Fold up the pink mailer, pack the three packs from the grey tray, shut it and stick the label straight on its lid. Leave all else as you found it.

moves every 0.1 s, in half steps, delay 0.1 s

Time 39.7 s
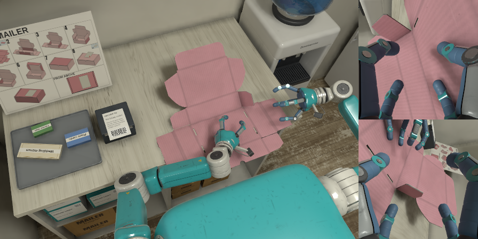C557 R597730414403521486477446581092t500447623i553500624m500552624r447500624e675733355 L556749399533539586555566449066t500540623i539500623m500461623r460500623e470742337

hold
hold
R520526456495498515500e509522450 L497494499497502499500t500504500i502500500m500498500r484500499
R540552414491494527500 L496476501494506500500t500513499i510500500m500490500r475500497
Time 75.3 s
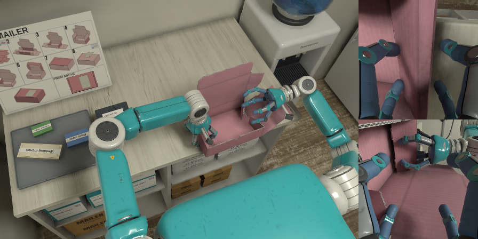C557 R570729410408516465465428559093t500447623i553500623m500553623r447500623e655744369 L527750392515599506464512408068t500544623i538500622m500463622r459500623e458683352

L496502500496500508500m500509499
Rt500493499 L497500499496500508500t500493499i491500499m500510499r507500499
L497500499496500508500t500494499i491500499m500509499r506500499
L496500500498500505500t500493499i491500498m500510498r507500498
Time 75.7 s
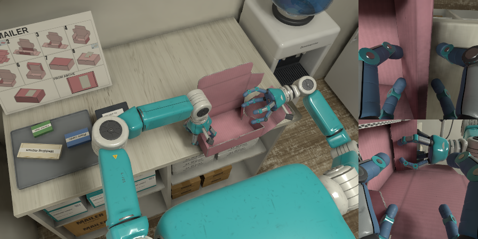C557 R570729410408516465465428560093t500447623i553500623m500553623r447500623e655744369 L526750392510599504463508407054t500537622i532500622m500469622r466500622e461683352

L496500500498500505500t500493499i490500498m500511498r508500498
Rr497500500 L496498500498500505500t500493499i489500497m500512497r509500498
L500498500498500505500t500493499i489500497m500512497r509500498
L500498500t500493499i488500497m500512496r509500498
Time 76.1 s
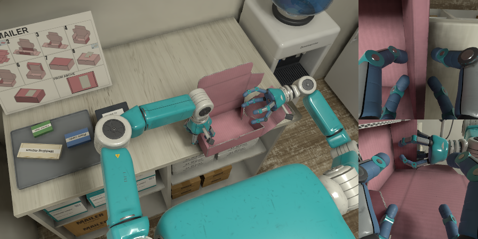C557 R570729410408516465465428559093t500447623i553500623m500553623r447500623e655744369 L525750392506600503463505407037t500528621i523500620m500478621r475500620e462682353

L500498500499500503500t500492499i489500497m500512496r509500498
Lt500492498i489500496m500512495r510500497
L500496500t500493498i489500496m500512496r511500497
Lt500492498i489500496m500512496r513500496
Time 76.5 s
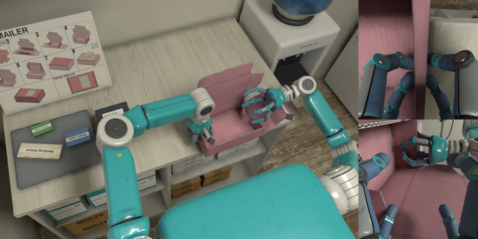C557 R570729410408516465465428560093t500447623i553500623m500553623r447500623e655744369 L525750392504600502463503407019t500520620i513500618m500488618r481500619e463682353

L502494499t500492497i490500496m500510496r514500494
Lt500492497i491500496m500511495r516500493
Lt500492496i490500494m500512493r517500491
L503496501t500491496i489500494m500513493r518500490
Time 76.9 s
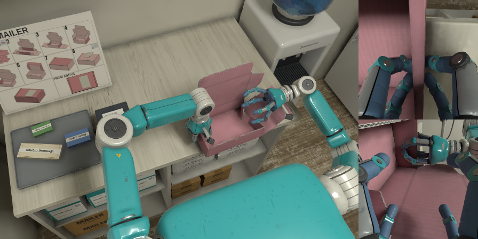C557 R570729410408516465465428559093t500447623i553500623m500553623r447500623e655744369 L525750392504600502463503407012t500517620i509500618m500491619r483500620e462682353

Li488500493m499514492r519500489
Rt500492499 L503494501t500490495i487500492m499515490r520500488
Li486500491m499516489r522500487
Lt500489494i485500490m499517488r523500486
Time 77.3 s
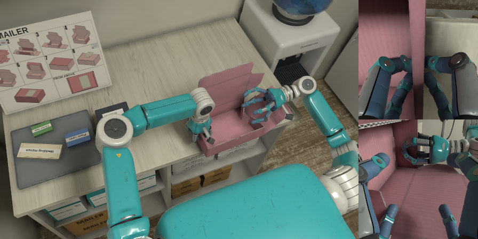C557 R570729410408516465465428559093t500447623i553500623m500553623r447500623e655744369 L525749392504600502463503407011t500516620i509500618m500491619r483500620e463682353

L503496501i484500490m499518488r524500485
Lt500488493i483500489m499519487r525500484
Lt500487493i482500488m499520486r526500483
Lt500487492m499520485
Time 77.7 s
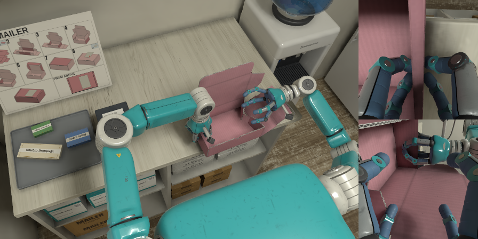C557 R570729410408516465465428559093t500447623i553500623m500553623r447500623e655744369 L525749392504600502463503407011t500516620i509500618m500492619r483500620e463681353

Lm498520485
R500510500 Lm498520485r526501482
R500496500 L501502502m498520485
R497478499t500493499 L499506503m498520485
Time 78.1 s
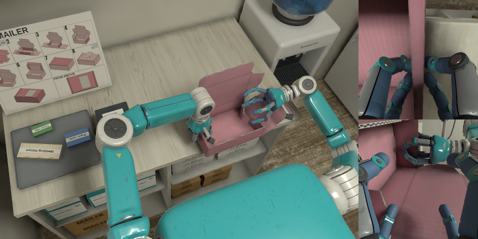C557 R570729410408516465465428559094t500446623i553500623m500553623r447500623e655743369 L525749392504600502463503407011t500516620i509500618m500492619r483500620e463682353

R497456499 Lm498520485
R495448491t500504501r501500500 L496500500t500487493m498520485
R475470467506498504500t500507501r502500500 L489500506i483501488m498520485r526501482
R451494444510494505500 L482500513i483501488m498520485r526501482
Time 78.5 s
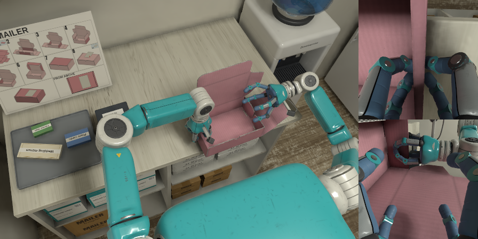C557 R569721408408516465465427559098t500442623i553500623m500553623r445500623e655742371 L524750392505600502463504407011t500516620i509500618m500492619r483500620e462682353

R436502437512494504500 L474500521500502500500m497520486r526501482
R428504444515494505500r501500500 L465500526i483501488m497520485e489498498
R414512453525496510500e460526507 L457500533m497520486r526501482
R403520464540496515500 L451500540500502500500i483501489m497520485r526501482
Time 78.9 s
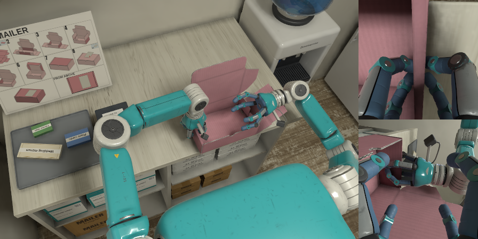C557 R554723396409516462466420549093t500447623i553500623m500553623r446500623e648748371 L518750397505600502462504408011t500516620i509500618m500491619r483500620e460682352

R398522468547498517500 L449500541i483501489m497520485r526501482
R396524468546498515500 L450500538i483501489m497520485r526501482
R400524471547502510500 L455500534500502500500i483501489m497520485r526501482
R405526476545508507500 L462500529t499487493i483501489m497520485r526501482
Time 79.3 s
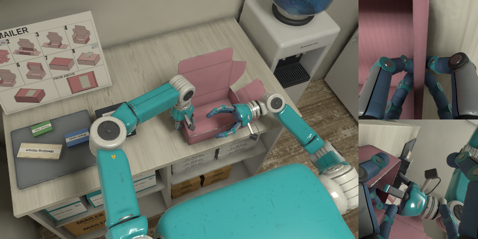C557 R532728389407517466475405518093t500447623i553500623m500553623r447500623e634753372 L507750406505600501460503408011t500516620i509500618m500491619r483500620e457684351

R412528475544512503500 L472500521t499487493i483501489m497520485r526501482
R425526477539514500500 L480500514t499487493i483501489m496520485r526501482
R456512486522510500500 Li484501489m496520485r526501481
L496500501t499487492i484501489m496520485r526501481
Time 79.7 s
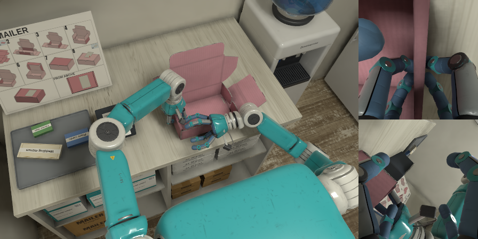C557 R514734384405523480478403491093t500447623i553500623m500553623r447500623e625756372 L502750410505600501460503409011t500516620i509500618m500491619r483500620e457685351

Li484501489m496520485r526501481
R502500499499500498500 Lt499487493i484501489m496520485r526501481
R499500498 Lt499489494i486501491m496518487r523501484
R492506496 L500502500t499492496i490501494m496515490r520501487
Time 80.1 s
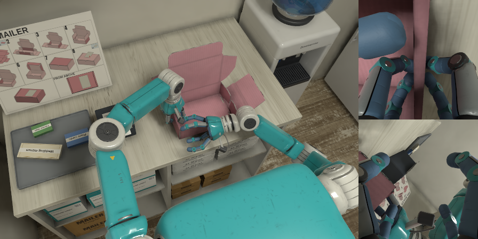C557 R513735384405524481478403490093t500447623i553500623m500553623r447500623e625756372 L502750410505600501460503409011t500516620i509500618m500491619r483500620e457685351

R487512494 L500504500t499494497i492501496m496512492r518501489
R490516495 Lt499495497i495501497m496510493r516501490
R495516498 Lt499496498i496501499m496509495r515501492
R499516498 Lt499496498i497501499m496508495r514501492
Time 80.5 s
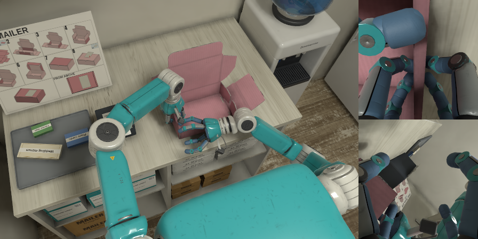C557 R511737383405524481478403490093t500447623i553500623m500553623r447500623e624757371 L501750410505600501460503409012t500517620i509500619m500491619r483500620e457685351

R499516498 Lt499497499i498501499m496507496r513501493
R500516500 Lt499497499i498501499m496507496r513501493
Lt499497499i498501499m496507496r514501492
R500514500r502500501 Lt499497499i499501500m496506497r514501492
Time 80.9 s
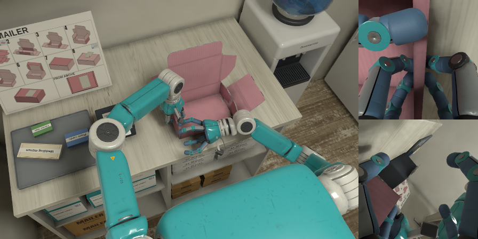C557 R511738383404523482479403488093t500447623i553500623m500553623r446500623e624757370 L501750410505600502460503409013t500517620i510500619m500491619r484500620e457685351

Lt499497499i499501500m496506497r513501493
Lt500498499i499501500m497504498r509501495
R500516500 L502500499t500499500i499500500m499501500r503500499
R500518500 L502498499t500501500i501500500m500499500r499500500
Rr503500500 Lt500502500i502500500m500498500r498500500
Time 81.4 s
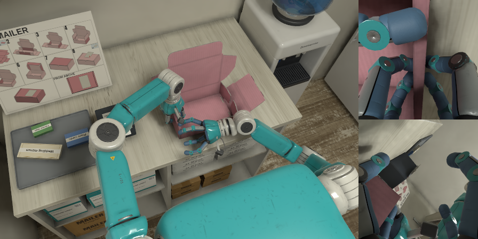C557 R511738383404522482480403487093t500447623i553500623m500553623r446500623e624757370 L501750410505600501460503409014t500517620i510500620m500490619r483500620e457685351

Lt500504500i504500500m500497500r497500500
Lt500505500i506500500m500494500r495500500
Rr503500501 Lt500517502i521500502m500478503r483500502
Lt500524502i528500503m500468503r474500502
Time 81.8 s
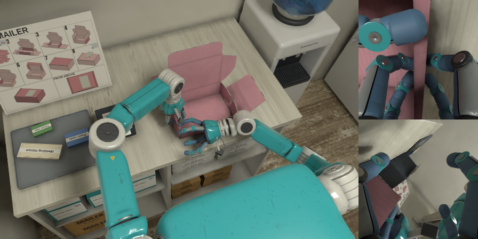C557 R511739383404522482480403487093t500447623i553500623m500553623r446500623e624757370 L502750410505600501460503409023t500522621i515500620m500485619r479500620e457685351

R502510499r504500501 L500490500t500529502i533500503m500466503r470500502
R507488502492502495500 L500464500t500519501i525500501m500476501r479500501
R519464510487502494500 L502436499i515500500
R548448527470494499500 L504422499m500494500
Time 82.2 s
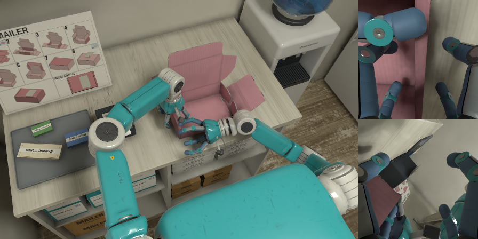C557 R512737384404524482478403490093t500447623i553500623m500553623r448500623e625756372 L501745411505600501460503408087t500551623i548500623m500451623r450500623e457682351

R574450543452488499500r499500500 L505424496503500497500i503500500e495458491
R580456560443492496500 L511440496509496484500e473470485
R576460572441498490500r498500500 L516458492516490468500e443492474
R572464578439502486500 L519474489524486455500e424512469
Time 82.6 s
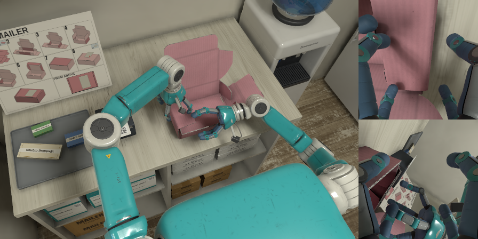C557 R527727394406518470475406523093t500447623i553500623m500553623r448500623e633750377 L504731410513599507462511408092t500553623i552500623m500448623r448500623e451676348

R570470578443504485500 L525480486528484449500
R561484584460506489500 L527482486529484446500
R554498587476508492500 L527484486527484447500
R550504588483508494500 L527486488527482447500
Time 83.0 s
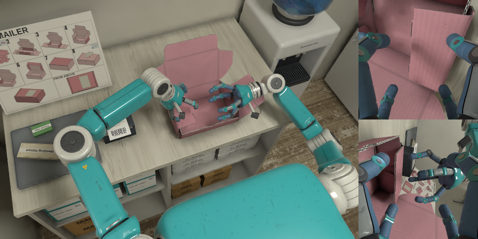C557 R542722413407515467468423555093t500447623i553500623m500553623r448500624e637743382 L510727408546584529484541410092t500553623i553500623m500447623r447500623e434683339

R545506581487506494500 L524488489527478452500
R526516548492504496500 L514494491522470462500
R507524514 L505502492515464473500
R499526498 L505506490512460476500e485564482
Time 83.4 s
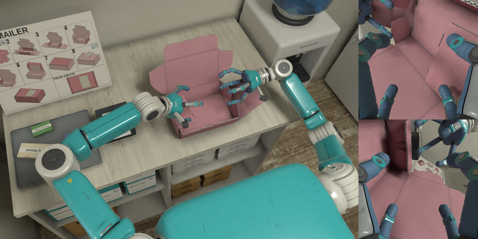C557 R549725427406516469468429563093t500447623i553500623m500553623r448500624e637740384 L514726407560559554516556419092t500553623i553500623m500447623r447500623e426691332

R499518498 L504506494512456476500e499612485
R497514499 L499508498512458476500
R497518497r498500499 L498514501508474486500
R497522497 L501522502
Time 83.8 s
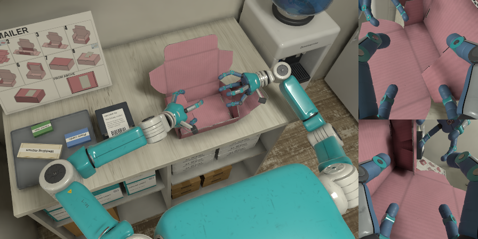C557 R549728427406516470468429562091t500449624i553500623m500553623r451500624e636740384 L515728406550545574548557433092t500553623i553500623m500447623r448500623e427711329

Rr494500499 L501528504
Rt500495499 L501532504r496500500
R497520499t500493499r491500499 L501526502r490500501
Rt500492499r490500499 Lr486500500
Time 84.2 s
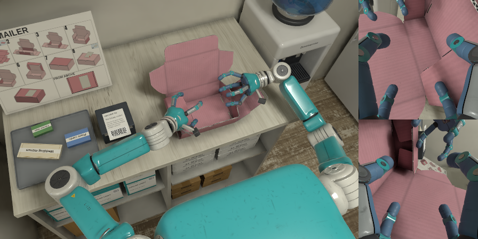C557 R549728427406517470468428562088t500452624i553500623m500553623r452500624e636740384 L515730406549543576548559435092t500553623i553500623m500447623r458500623e427714329

Rt500491498r489500498 Lr483500500
Rt500490498r489500498 Lr480500499
Rt500490498r489500497 Lr478500498
Rt500489499r489500498 Lr476500497
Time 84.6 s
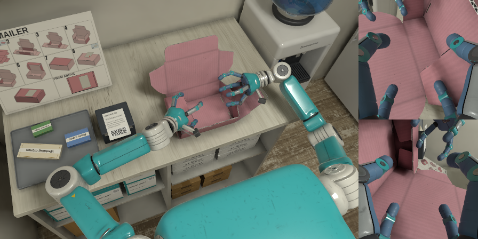C557 R549728427406517470467428562089t500451623i553500623m500553623r449500624e636740384 L515731406549543576548560435092t500553623i553500623m500447623r458500624e428714329

Lr474500497
Rt500489499 Lr472500496
Rr491500498 Lr470500495
Rt500490498 Lr469500495
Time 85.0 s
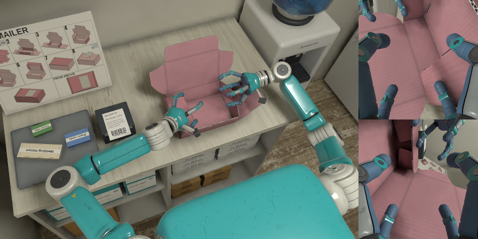C557 R549728427406517470467428562092t500448623i553500623m500553623r447500623e636740384 L515730406549543576547560435092t500553623i553500623m500447623r457500624e428714329

Rt500490498 Lr468500494
Lr466500493
Lr465500492
Rt500490498r494500498 Lr464500492
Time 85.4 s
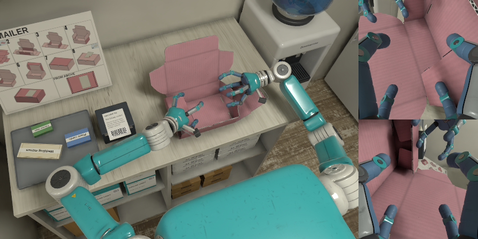C557 R549728427406517470467428562092t500448623i553500623m500553623r445500623e636740384 L515730406549543576547560436092t500553623i553500623m500447623r455500623e428714329

Lr463500491
Rr495500499 Lr463500491
Rt500490498 Lr462500490
Rr495500499 Lr461500489
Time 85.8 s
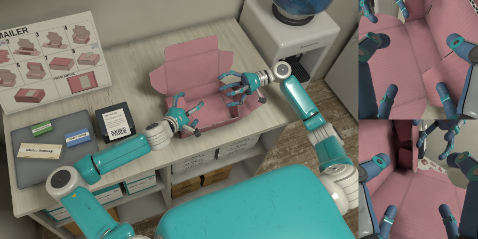C557 R549728427406517470467428562092t500448623i553500623m500553623r445500623e636740384 L516730406549543576547560436092t500553623i553500623m500447623r453500623e428714329

Rt500489498 L493518503r460500489
Rr496500499 L493498503r460500488
L497482497496502501500r460500488
R493522492t500490498r497500499 L512486481508512516500
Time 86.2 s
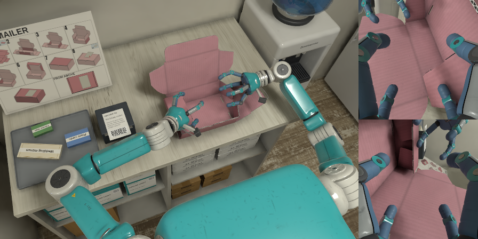C557 R549728427406517470467429562093t500447623i553500623m500553623r445500623e636740384 L515728406549543576547560435092t500553623i553500623m500447623r439500622e427711329

R490520491 L530496465515520529500r479500491e500472511
R492520490 L536502459517524534500r491500496e503468514
R492518490r498500500 L535502461520524535500r503500501e507472514
R493518488t500491498r499500500 L528508472521524533500r522500508e509476514
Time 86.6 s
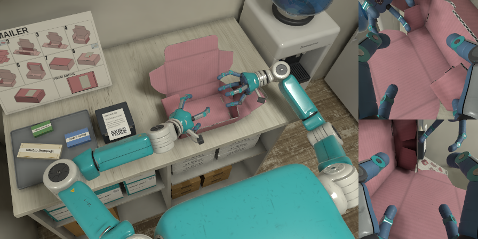C557 R548728427406518470467429562093t500446623i553500623m500553623r444500622e636740384 L521727399551545573523575438092t500553623i553500623m500447623r417500614e428705332

R493518488 L525516482520522531500r527500508e509482514
R494518489r501500500 L523518487518522532500r524500506e514490514
R494516489r502500500 L520518490517518528500r515500503e513492512
R496516489r502500501 L508524504509510514500
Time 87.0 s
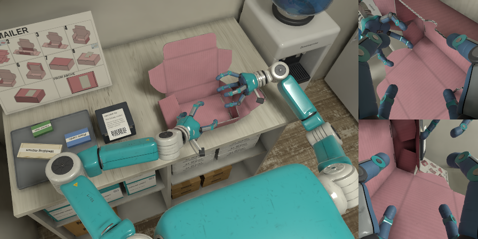C557 R547727426406517469467429562093t500447623i553500623m500553623r444500623e635740384 L527730395552547572494585448092t500553623i553500623m500447623r442500622e430702335

R494514489494502502500t500491499 L499522513
R493508494482504498500r502500501 L494510513r501500500
R495504498477504496500 L495500510t500502500
R495502493485504499500t500494499r501500500 L495496510t500497500i493500500m500507500r506500500
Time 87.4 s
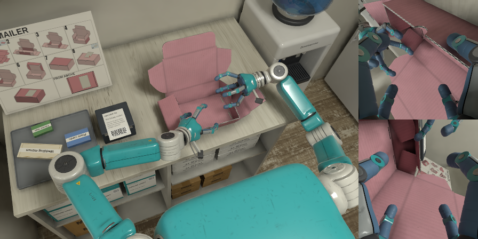C557 R545728425406517469466436569097t500442623i553500623m500553623r446500623e635740384 L527733397552547571490587451093t500554623i553500623m500447623r448500623e431703335

R495502487t500498499 L497496510t500492501i487500500m500513500r512500500
R496504482t500501500 L496494508500500500500t500493500m500511500r511500500
R498506484t500502500 L498494507t500499500i504500500m500496500r496500500
R499510485t500502500 L498494507t500503499i510500500m500490500r490500500
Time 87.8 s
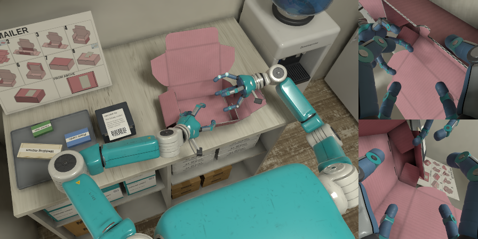C557 R544728423406516470467439572098t500442623i553500623m500553623r447500623e636741383 L526733399552547571490586450078t500549624i542500623m500458623r458500623e431702335

R500512487t500501500 L498496507t500504500
R502512489t500500499 L496496508t500503500
R503514490503500501500t500498500
R505516490512498504500 L499498503
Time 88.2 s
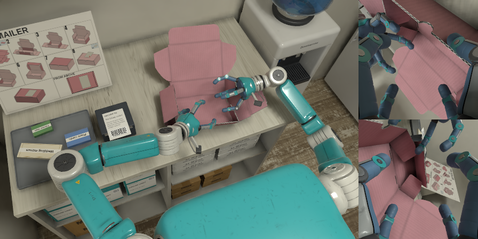C557 R544728421406516470466440572091t500449623i553500623m500553623r447500623e637742382 L525732401552547571490586450093t500554623i552500623m500448623r447500623e430701335

R505520490520496507500 L501498502
R503524490521496509500t500493499 Lt500499500
R503528490517498506500t500490498
R504528492512498504500t500486498 Lt500499500
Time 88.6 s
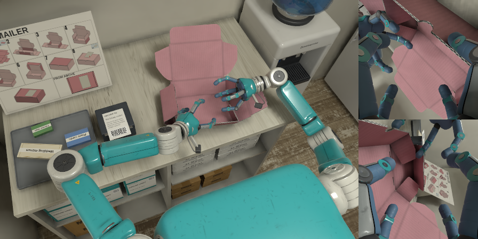C557 R544728420406516469467431565084t500456624i553500623m500553623r447500623e637743381 L525732401552547571490586451093t500554623i552500623m500447623r447500623e431701335

Rt500483497 Lt500499500
Rt500481497
Rt500479496
Rt500478496
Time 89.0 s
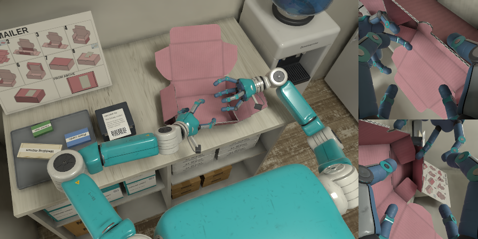C557 R544727420406517469467430563084t500456624i553500623m500553623r447500623e637743382 L525732401552547571490586451093t500553623i552500623m500447623r447500623e431701335

Rt500477495
Rt500477495 L503498501
Rt500477495 L504498500
Rt500478495
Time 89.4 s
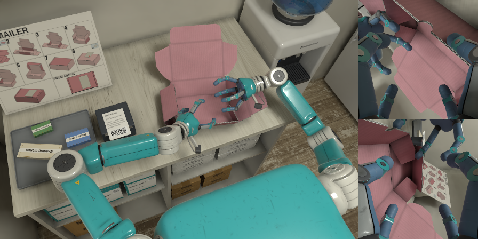C557 R544727420406517469467430563089t500450623i553500623m500553623r447500623e637742382 L525732401552547571490586451093t500553623i552500623m500447623r447500623e431701335

Rt500479494
Rt500479494
hold
hold
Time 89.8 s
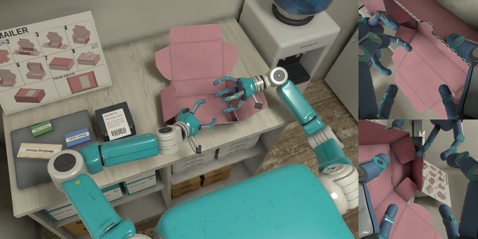C557 R544727420406517469466430563093t500447623i553500623m500553623r447500623e637742382 L525732400552547571490586451093t500553623i552500623m500447623r447500623e431701335

hold
hold
R505526496 L510496481t500499500
R505514496505500507500 L516496462496502501500
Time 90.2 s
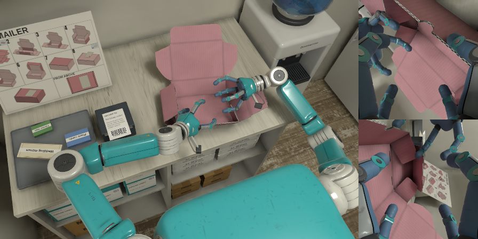C557 R544727420407518469466431563094t500446623i553500623m500553623r447500623e637742382 L525732400552547571490586451093t500553623i552500623m500447623r447500623e431702335

R505492496t500484495 L510498469480510510500
R504470499t500488497 L500500487464520518500e510374515
R498466505506506498500t500496499 L495500498458524520500
R492478514507516480500t500511504 L491496499461520517500
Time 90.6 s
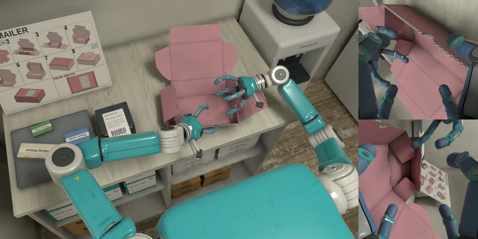C557 R545723420406518470466430563110t500430618i553500623m500553623r447500623e638740384 L527733394554563556477575438092t500553623i553500623m500447623r447500623e433682338

R489490517507520467500t500516504 L490496497463518516500e522450509
R485500523508520459500t500514503 L492500496458520520500e524502519
R481512529508516448500 L492504496451526523500
R482522530510510441500 L496504495456522530500
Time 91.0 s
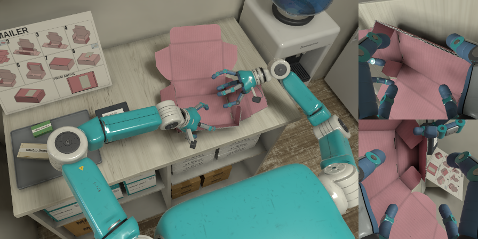C557 R542723425412545484457437564095t500445623i553500623m500553623r447500623e639727391 L524733394550583526458549423092t500553623i553500623m500447623r447500623e439677342

R483530530511504438500t500502501 L501504497469514544500
R491542521509502450500 L503508501481506556500
R502552510505500468500 L503510503489500562500
R506560504502500478500 L503508503493498545500
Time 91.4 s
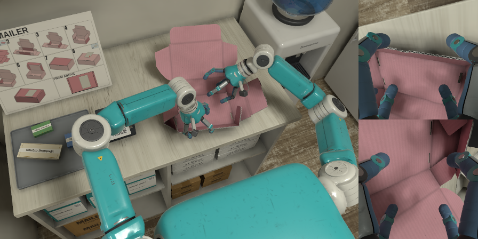C557 R539732430436576491437454563093t500447623i553500623m500553623r447500623e631717398 L523735394520598502441514420092t500553623i553500623m500447623r447500623e459670350

R507560502504500482500 L503502501499500520500
R502554499503500484500 L497498499
R502546499500500489500
R502534499500500496500
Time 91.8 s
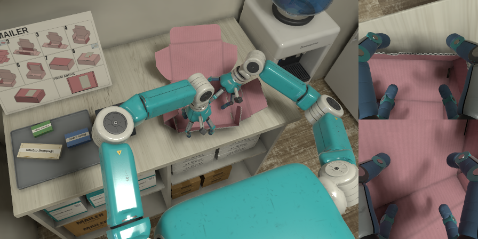C557 R540745431446584492431462562092t500447624i553500623m500553623r447500623e629719398 L523736394505600501440504420092t500553623i553500623m500447623r447500623e463669351

R502526499
R501518497
R501518497t500499500
hold
